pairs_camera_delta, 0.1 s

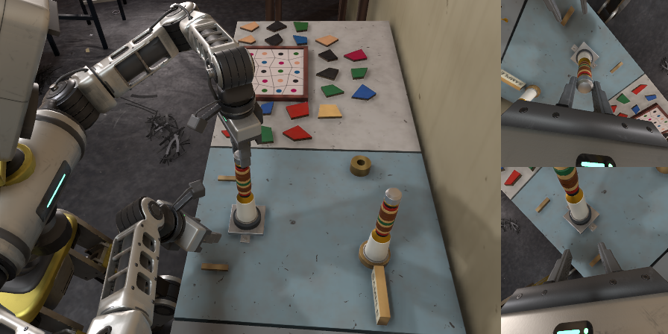R -94 130 881, 41 21 89, 77 44 -46, 50. L -18 -24 861, 5 67 74, -40 -66 63, 29. Base. Camera 848, -5 -67 -74

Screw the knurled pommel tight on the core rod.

R: position x=+0 y=+0 z=+0 | L: position x=-1 y=+0 z=+0 rotation rx=+1.6 ry=+20.2 rz=+22.1 grip=-10 | base forward=+0 left=+0 turn_left=+0.0
